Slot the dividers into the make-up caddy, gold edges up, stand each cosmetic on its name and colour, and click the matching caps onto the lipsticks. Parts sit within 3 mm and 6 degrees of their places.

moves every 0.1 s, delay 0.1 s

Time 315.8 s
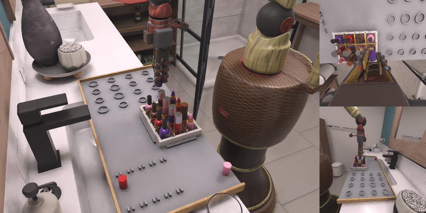C539 R504619437498600499462500592022e582486472

R521517506
R509515503
R503508502
hold
R501498501
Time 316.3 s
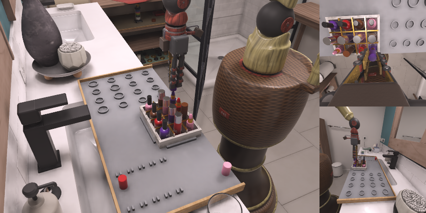C539 R512626439500600500462500593022e583486472

hold
R501500501
R500505501
R500510502
R501512502
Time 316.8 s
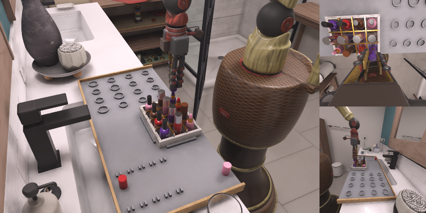C539 R512627439500600500462500593022e581487471

R501512502
R501511501
R501508501
R501504501
hold
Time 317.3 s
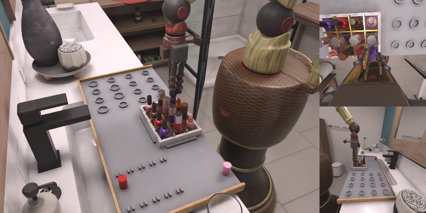C539 R512634439500600500462500593022e578489469

hold
hold
hold
R500501501
R501504501
